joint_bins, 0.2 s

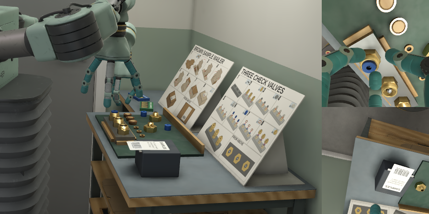R joints 104 35 -80 117 -115 125 131, 403 -135 256, 0 0 -100, 0 100 0, 142, tips 0 -82 147, 71 41 147, -71 41 147. L joints 80 77 -82 112 -128 109 14, 399 433 100, 0 0 -100, 97 25 0, 31, tips 0 23 146, 20 -11 147, -20 -12 147. Torso joints 330. Base. Camera 502 -1451 572, 2 97 -25, 100 0 7

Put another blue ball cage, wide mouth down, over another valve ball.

128 128 128 128 128 128 128 255 128 128 128 128 128 128 128 128 128 131 123 126 91 128 128 97 56 128 128 128 128 128 128 128 128 128 128 128 128 128
